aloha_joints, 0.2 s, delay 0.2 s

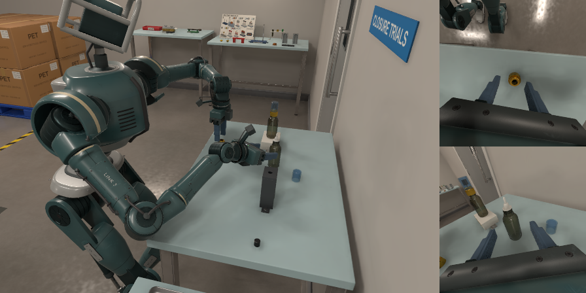R joints 51 17 -62 99 -147 36 21, 536 117 937, 56 77 -30, 81 -59 -1, 70. L joints 83 71 -82 131 -92 92 52, 339 266 899, 0 0 -100, 14 99 0, 52. Torso joints 335. Base. Camera 607 -837 1456, -21 86 -47, 97 25 2
[1.442, 1.233, -1.439, 2.282, -1.600, 1.606, 0.903, 0.47, 0.882, 0.304, -1.087, 1.723, -2.568, 0.625, 0.371, 0.64, 0.335, 0.000, 0.000, 0.000]

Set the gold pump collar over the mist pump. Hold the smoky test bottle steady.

[1.443, 1.230, -1.439, 2.280, -1.597, 1.610, 0.905, 0.47, 0.876, 0.232, -1.103, 1.617, -2.590, 0.580, 0.350, 0.64, 0.335, 0.000, 0.000, 0.000]
